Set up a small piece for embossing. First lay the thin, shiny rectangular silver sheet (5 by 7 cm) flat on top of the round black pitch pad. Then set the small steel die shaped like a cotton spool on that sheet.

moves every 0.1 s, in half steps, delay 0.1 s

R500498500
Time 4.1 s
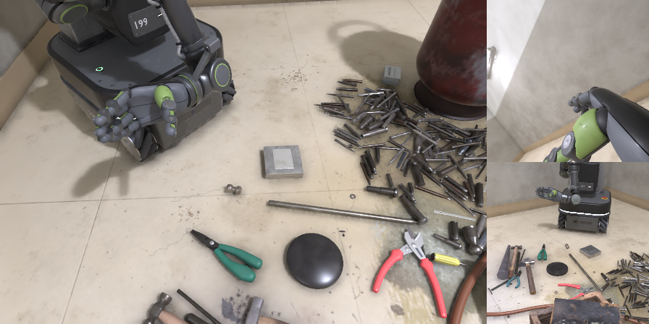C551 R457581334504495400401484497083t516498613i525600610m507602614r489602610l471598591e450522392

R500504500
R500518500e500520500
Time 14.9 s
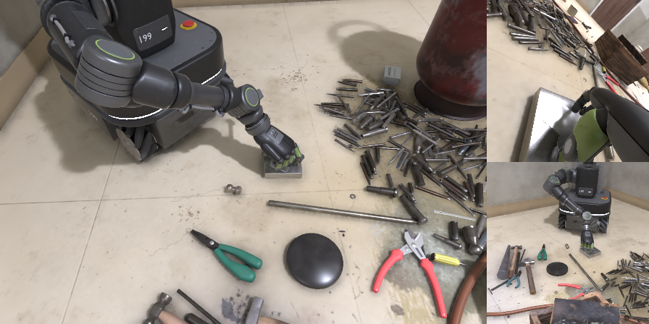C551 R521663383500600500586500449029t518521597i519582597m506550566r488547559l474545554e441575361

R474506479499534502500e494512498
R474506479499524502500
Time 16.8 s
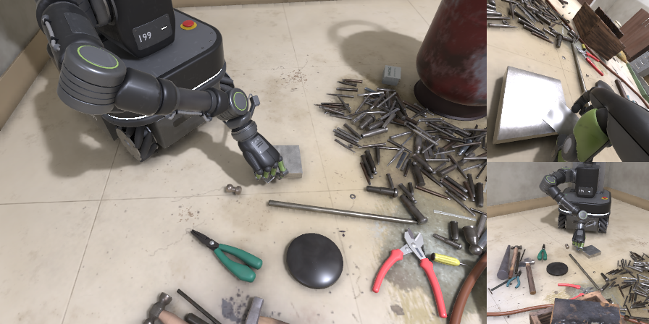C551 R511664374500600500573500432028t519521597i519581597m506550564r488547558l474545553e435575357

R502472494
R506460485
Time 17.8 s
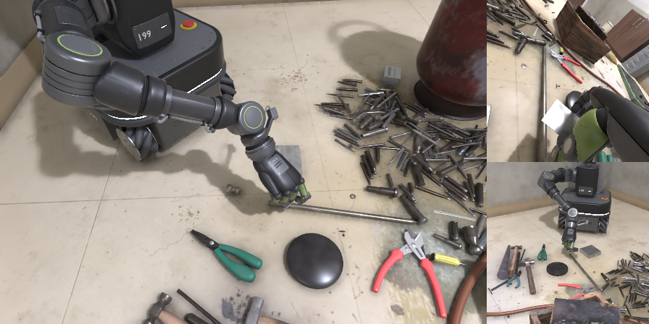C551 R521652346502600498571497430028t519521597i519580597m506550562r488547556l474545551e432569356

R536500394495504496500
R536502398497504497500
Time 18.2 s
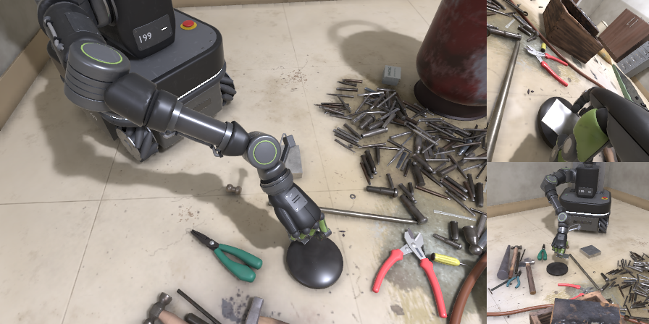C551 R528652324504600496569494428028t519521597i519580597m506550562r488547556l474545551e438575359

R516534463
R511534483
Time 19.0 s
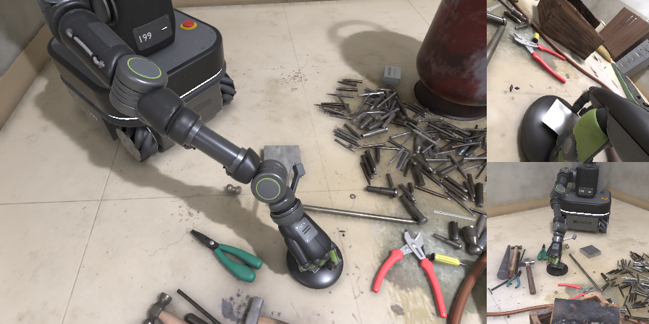C551 R532662315505600494568492428028t519521597i519580597m506550562r488547556l474545551e448588369

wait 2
R500496500
hold
R500496500
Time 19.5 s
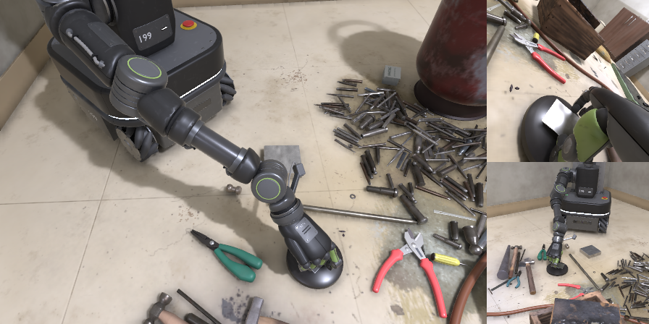C551 R532661315505600494568492427028t519521597i519580597m506550562r488547556l474545551e448588369

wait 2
Rt501504499i500496499m500500499l500501500
Rt500501500i500499500m500500499l500501500
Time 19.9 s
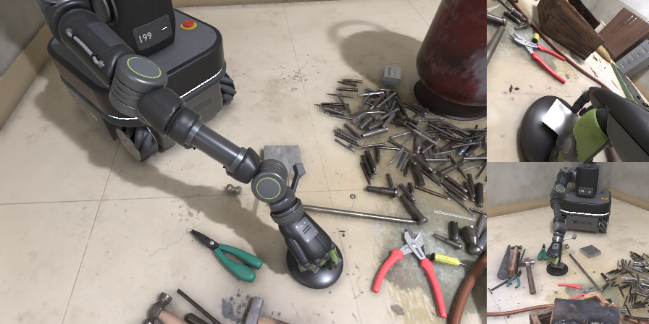C551 R532661315505600494568492427028t519521597i519580597m506550562r488547556l474545551e448588369

Rt500499500i500501500m500500501l500499500
Ri500502500m500500501l500499500
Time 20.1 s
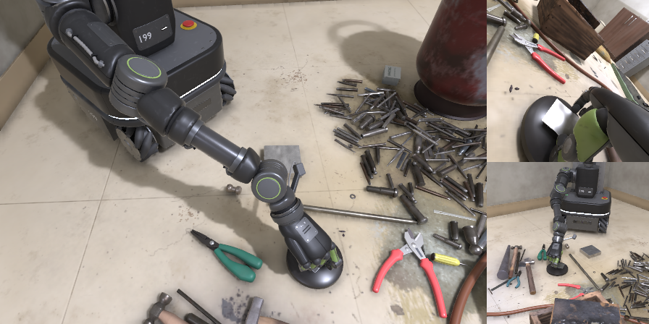C551 R532661315505600494568492427028t519521598i519580597m506550561r488547556l474546551e448588369

Rt500498501i500503501
Rt500497501
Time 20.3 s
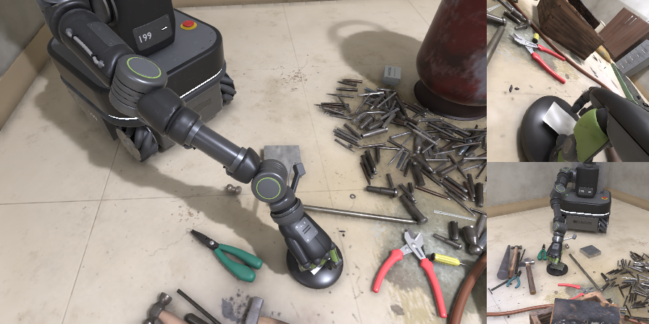C551 R532661315505600494568492427029t519520598i519581597m506550562r488547556l474545551e448588369

Rt500498501
Rt500498501m500500501r500500501l500500501
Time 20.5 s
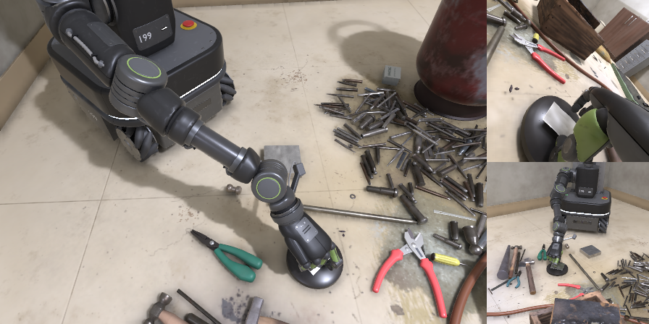C551 R532661315505600494568492427032t519518598i519583598m506550562r488547556l474545551e448588369

R500496500t499498501i499501501m500500504
Rt499498501m500500505r500499505l500499504
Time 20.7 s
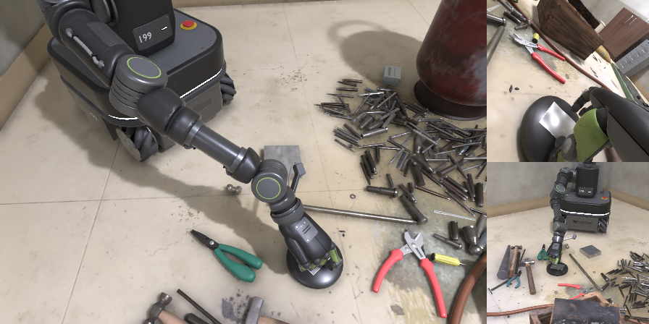C551 R532661315505600494568492427033t519518599i519583598m506550562r488547556l474545551e448588369

R500494500t499497503i499502503m500500505r500500504
R500490500m500500504r500500503
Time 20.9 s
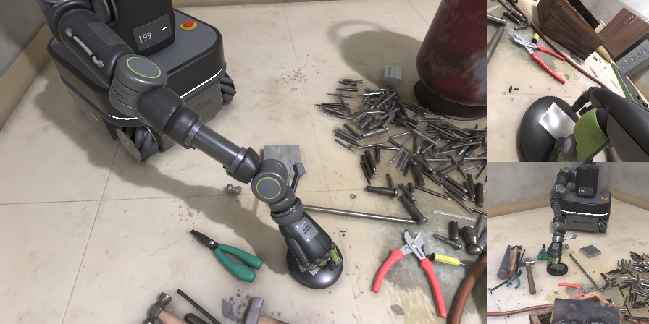C551 R532661315506600494568492427034t518517599i519584599m506550565r488547557l474544552e448588369

R500482500t499498504i499502503m500500503r500500504l500500504
R500470500t499497505i499503505m500500502
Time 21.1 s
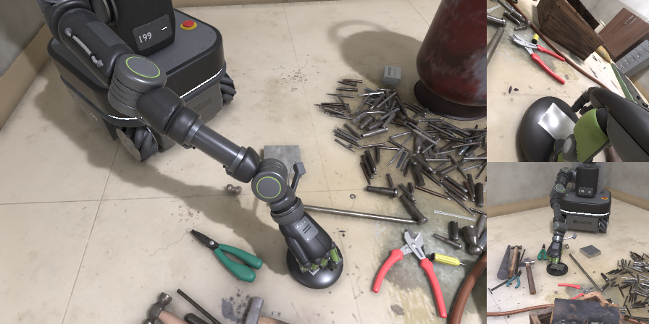C551 R533660315506600494568492427037t518515601i518586601m506550568r488547560l474544555e447587368

R500458500i499502503
R500456500t499494507i500502505m500500501
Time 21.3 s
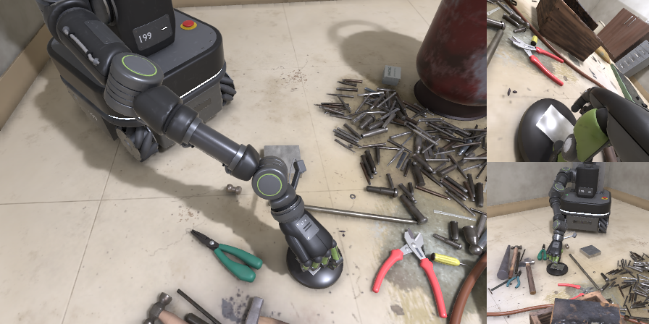C551 R533658315506600494568492427039t517513604i517587603m506550570r488546562l474543557e446585367

R499462502t499496505i499503504
R499478502i500503503
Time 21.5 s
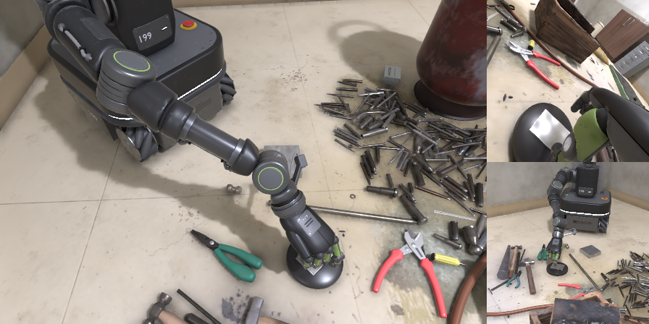C551 R533653315506600494568492427042t517511607i517589606m506550570r488546563l474544558e445581365

Rt500499501i500501501
hold
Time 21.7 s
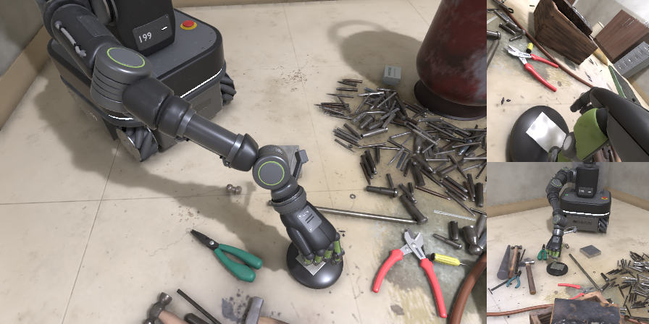C551 R533650315506600494568492427046t516508610i516592609m506550570r488546563l474544558e444579363

R500498500
hold
Rt500499501i500501501
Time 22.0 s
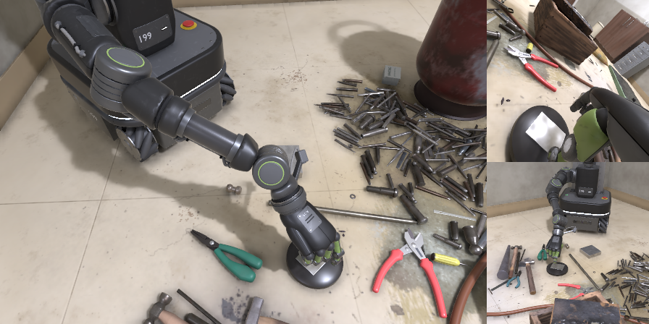C551 R532651315506600494568492427046t516508611i517592609m506550571r488546563l474544558e444580363

Rt500496502i500504501
Rt500493502i500506500
Rt500493502i500507500
Rt500494501
hold
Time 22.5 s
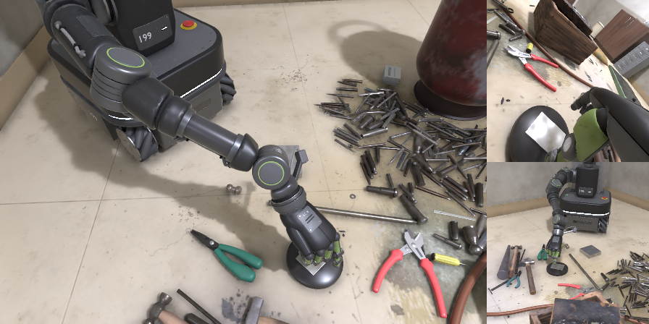C551 R532651315505600494568492427058t516500613i517599609m506550571r488546563l474544558e444580363

hold
hold
R491496514497496503500t500503500i500498501
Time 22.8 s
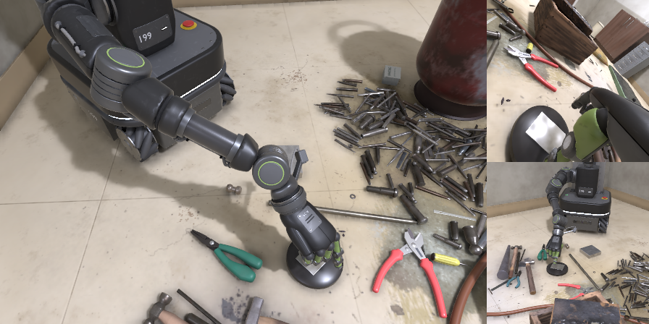C551 R532651315505600494568492427061t516498613i517600609m506550571r488546563l474544558e444580363

R478494530492492505500t500509500i500493502
R461494552488488510500t500512500i500490503
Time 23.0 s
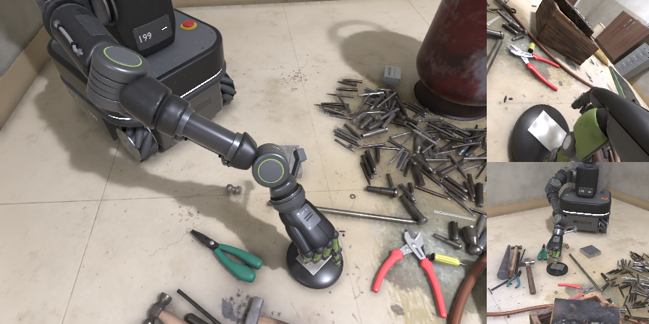C551 R531650317504600493570492429058t516500613i517600609m506550571r488546563l474544558e443579363

R451496569484484513500t500511500
R442496581481480516500t500509500i500493502e454458474
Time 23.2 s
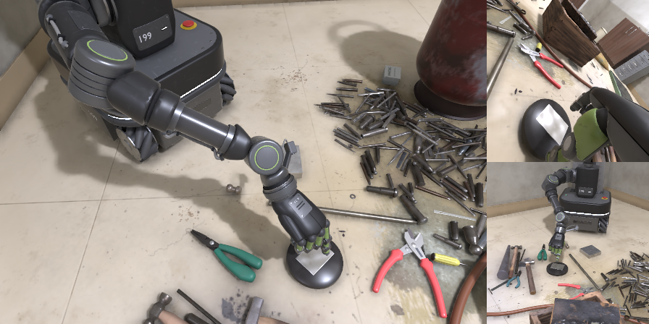C551 R527650322501599488573491433048t516508613i517593611m506550571r488546563l474544558e439574359

R438496586480478518500t500504500i500497501e458466480
R437498588480478518500t500503500i500496501e463468486
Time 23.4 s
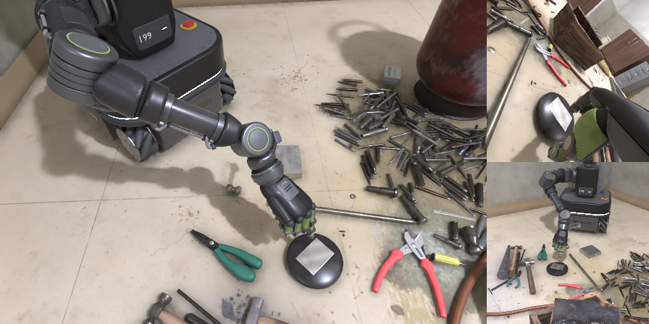C551 R519650333496598479580491441040t516513613i517589612m506550571r488546563l474544558e432567355

R438498586480478518500t500498500i500499500e473470492
R436500585478478519500t500507500i500492501m500500499l500500499e484478496
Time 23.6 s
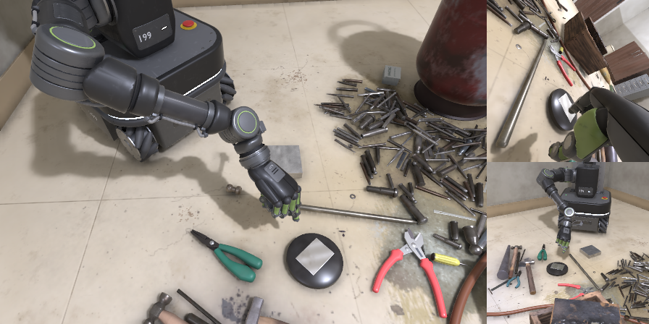C551 R514650339493596473584491446039t516513613i517588612m506550571r488546563l474544558e430566355

R436500585478478519500t500499500i499498500m500500501l501500500e492480499
R437502588480478520500t501503500i500497501m500500501e501484503
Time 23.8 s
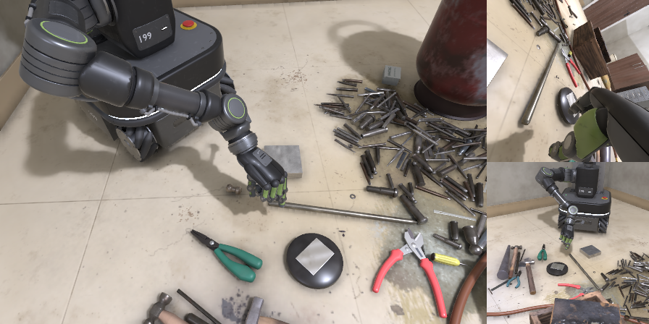C551 R507650348490593465588492454036t516515614i517585613m506550570r488546563l474544558e428563354

R438504586480480518500t501517497i501484500m500500498r500500498l500500499e511488506
R440508580481482516500t500500499i500502500m500501500r500500501l499500500e515494506
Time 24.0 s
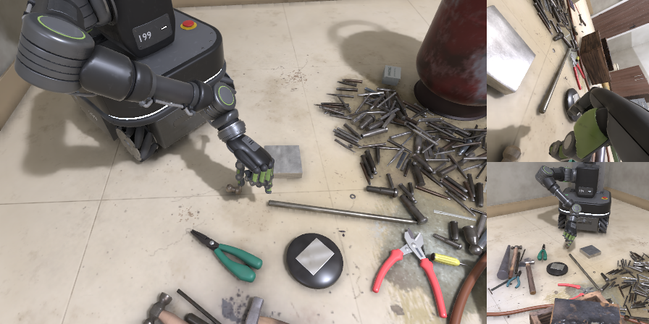C551 R501650357487590457592495461034t516516614i517583613m506550571r488546563l475544558e428562354

R446510571484484513500t500496500m500500501r500500501
R460512556489490511500m500500501l500500501
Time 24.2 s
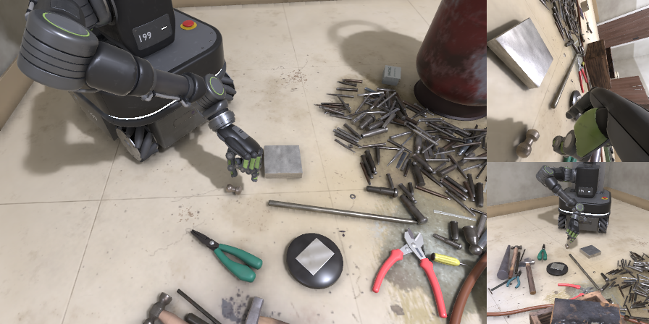C551 R494650364486586451594497467026t516522613i517579613m506550570r488546563l474544557e429561355

R474510535495494509500
R487504517t500499500
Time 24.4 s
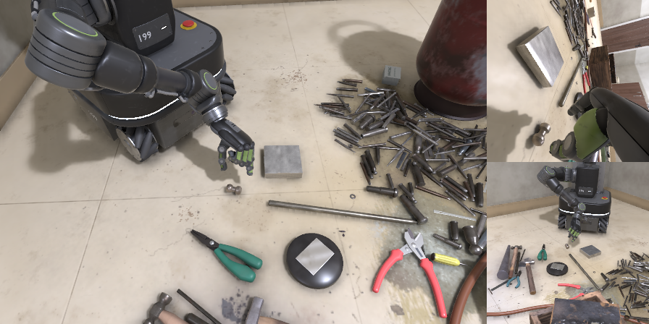C551 R491652369485584447596499471035t516516613i517585613m506550571r488546564l474544558e432561356

hold
hold
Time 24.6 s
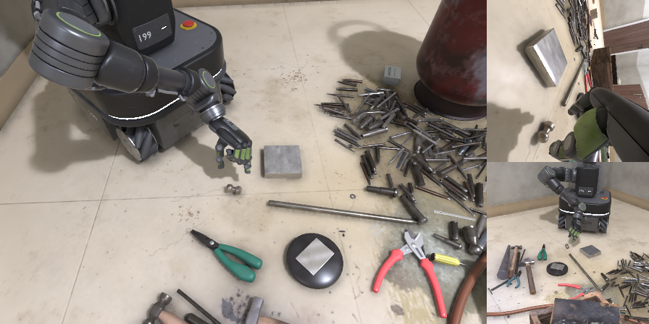C551 R489652371484583447596500471036t516515613i517585613m506550571r488546564l474544558e433561356

hold
R501514492
R499528485
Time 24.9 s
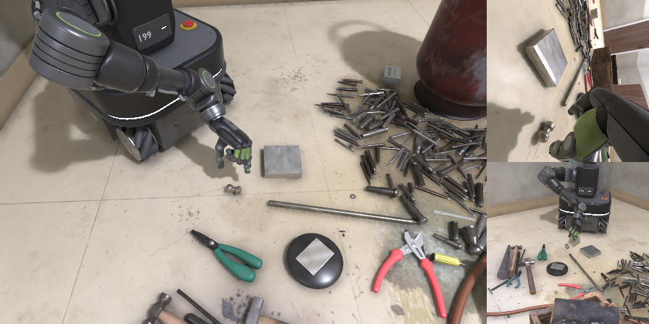C551 R489652371484583447596500471036t516515613i517585613m506550571r488546564l474544558e433561356

R498538478500502500500
R498540476
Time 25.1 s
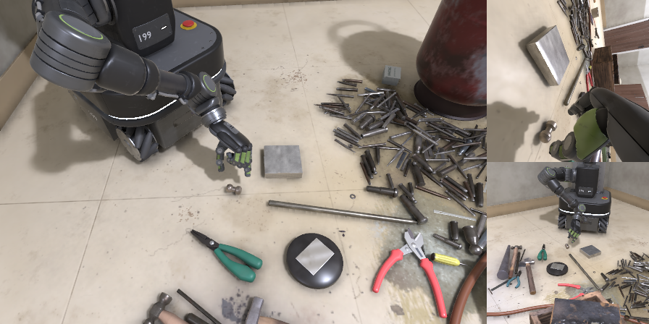C551 R489655369484583447596500471036t516515613i517585613m506550571r488546564l474544558e433563356

R498538478498502499500
R496530483
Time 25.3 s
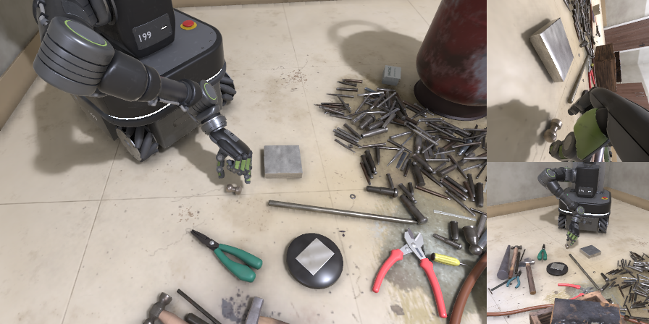C551 R489659367483583447595500470036t516515613i517585613m506550571r488546564l474544558e433565356

R496522488e495516496
R497518490
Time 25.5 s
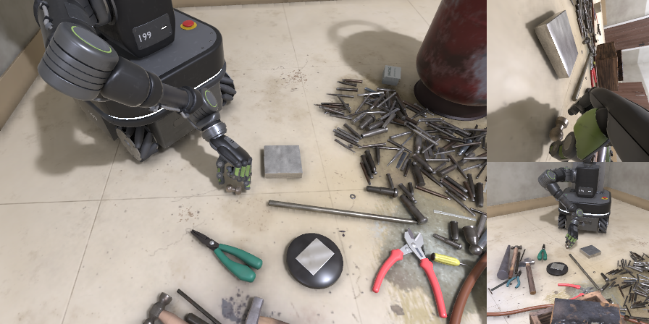C551 R489663365483583447595500470036t516515613i517585613m506550571r488546564l474544558e434567356

R498512493
hold
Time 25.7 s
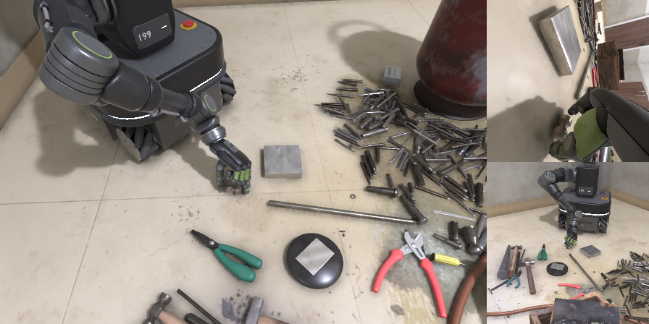C551 R489665364483583447595500470036t516515613i517585613m506550571r488546564l474544558e433569356

hold
Rt500503500i500497500
